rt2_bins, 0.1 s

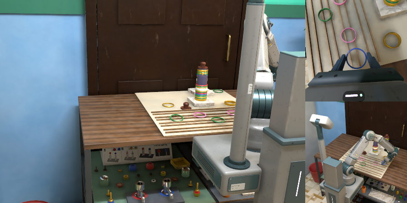R 497 -220 66, 8 49 -87, 99 -16 0, 65. Base. Camera -997 681 599, 92 -23 -31, -23 -97 3

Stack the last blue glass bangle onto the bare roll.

0 137 138 140 128 128 128 122 128 128 128
